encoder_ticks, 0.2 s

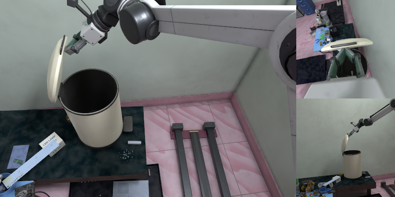R joints -35 36 116 44 65 -65, 631 607 814, -1 75 -66, 100 1 -1, 0. Torso joints 20. Camera 56 389 1315, 58 -6 -81, -6 -100 3
1652,2458,3365,2543,2787,1303,0,20

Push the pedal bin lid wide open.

1609,2492,3301,2498,2768,1347,0,20
